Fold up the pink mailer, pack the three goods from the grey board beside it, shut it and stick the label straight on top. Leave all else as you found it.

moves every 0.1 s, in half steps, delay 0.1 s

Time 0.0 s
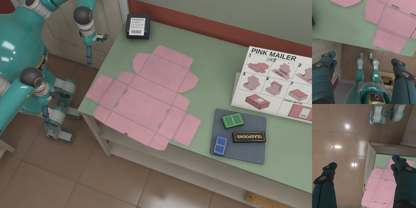C564 R392767378501600500521500598126t500425646i512574647m488574647e345725321 L425771451500600500479500402126t500575645i512426647m488426647e426726525

hold
R500496500 L500496500
R500486500e507498497 L500486500e505504496
R498472499e509492497 L498472499e509502494
R498462499e508480498 L498462499e505488493
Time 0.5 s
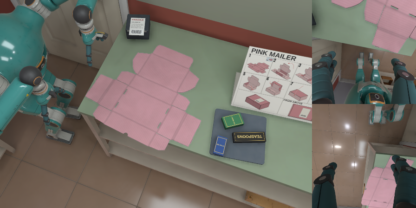C564 R392764378501600500521500598126t500425646i512574647m488574647e346725321 L425768451500600500479500402126t500575645i512426647m488426647e426726525

R500454500498500499500e509474501 L500452500501500498500e502480494
R500452500e509474501 L499452502e500478493
R500458500e506474502 L500458500e499476497
R500464500e503472499 L500464500e498474499
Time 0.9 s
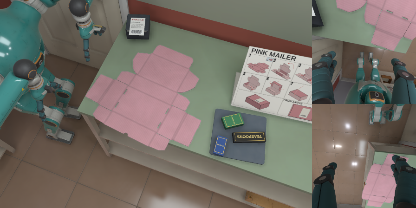C564 R392753378501600499521500598126t500425646i512574647m488574647e348719321 L425757451501600500479500402126t500575645i512426647m488426647e426721523

R500462500e500468500 L500462500e496470499
R500460500e500468500 L500462500498500499500e496468499
R497460501501500498500e500468500 L498460499e496468499
R499456502e499464502 L500454500e494462498
